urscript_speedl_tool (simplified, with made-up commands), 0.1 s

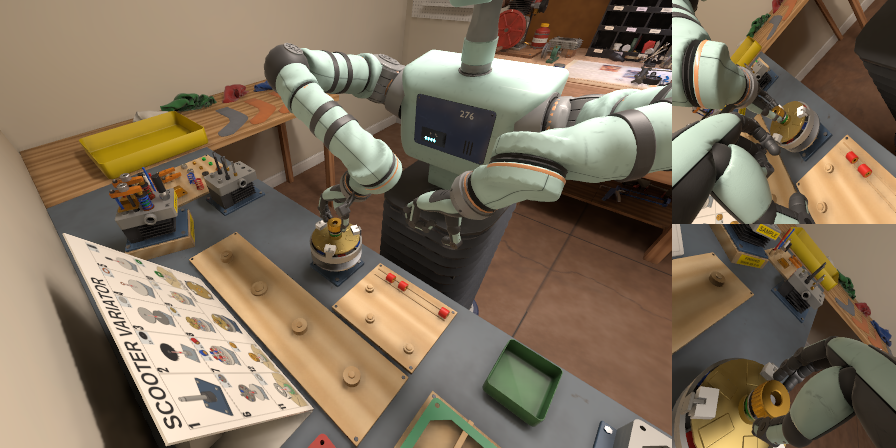R -18 443 513, 0 100 0, -67 0 74, 38, tips 13 14 105, 20 65 106, 6 64 106. L 145 357 369, 0 100 0, 72 0 -69, 28, tips 13 -11 90, 13 -67 91, 5 -37 63. Base. Camera 580, -2 66 75, 100 4 0

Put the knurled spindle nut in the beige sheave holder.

right: speedl(in_tool([0.000, 0.000, 0.000, -0.01, 0.01, 1.99]), a=5)
right: rq_move(134)
right: set_thumb([0.000, 0.000, 0.000])
right: set_index([0.000, 0.000, 0.000])
right: set_middle([0.000, 0.000, 0.000])
left: speedl(in_tool([0.000, 0.000, 0.000, 0.00, 0.00, 0.00]), a=5)
left: rq_move(166)
left: set_thumb([0.000, 0.000, 0.000])
left: set_index([0.000, 0.000, 0.000])
left: set_middle([0.000, 0.000, 0.000])
set_base([0.000, 0.000, 0.00])
